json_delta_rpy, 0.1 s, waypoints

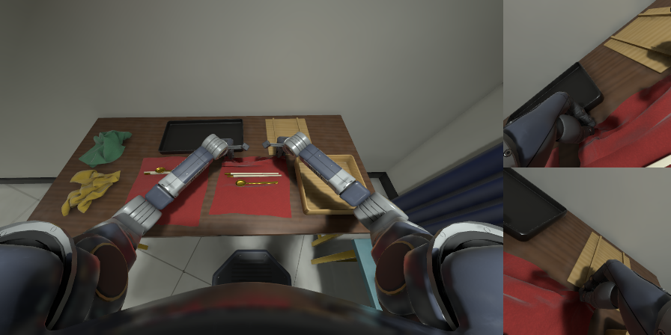R 594 -129 28, 0 6 -100, 100 0 0, 0, tips 14 41 126, 22 48 125, 4 49 126, -12 47 122, -28 49 109. L 585 100 24, 0 -6 -100, -100 0 0, 0, tips 14 -39 126, 21 -49 125, 4 -49 126, -13 -47 121, -27 -49 109. Base. Head 0 57. Camera 104 0 675, 54 0 -84, 0 -100 0

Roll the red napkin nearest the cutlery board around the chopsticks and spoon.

{"right": {"position": {"x": -2.9, "y": -0.1, "z": 2.3}, "rotation": {"roll": 0.0, "pitch": 0.4, "yaw": 0.0}, "grip": 0.01, "thumb": {"thumb_x": 1.0, "thumb_y": 1.0, "thumb_z": -1.0}, "index": {"index_x": 0.0, "index_y": 4.0, "index_z": 1.0}, "middle": {"middle_x": 0.0, "middle_y": 3.0, "middle_z": -1.0}, "ring": {"ring_x": 0.0, "ring_y": 6.0, "ring_z": 0.0}, "little": {"little_x": 0.0, "little_y": 5.0, "little_z": 0.0}}, "left": {"position": {"x": -2.0, "y": -0.1, "z": 2.3}, "rotation": {"roll": 0.0, "pitch": 0.1, "yaw": 0.0}, "thumb": {"thumb_x": 1.4, "thumb_y": -1.0, "thumb_z": -2.0}, "index": {"index_x": -0.4, "index_y": -5.0, "index_z": 0.1}, "middle": {"middle_x": 0.0, "middle_y": -3.0, "middle_z": -1.0}, "ring": {"ring_x": 0.0, "ring_y": -6.0, "ring_z": 0.0}, "little": {"little_x": 0.0, "little_y": -6.0, "little_z": 0.0}}, "base": {"forward": -0.2, "left": -0.2, "turn_left": 0.0}, "head": {"pan": 0.7, "tilt": -0.5}}
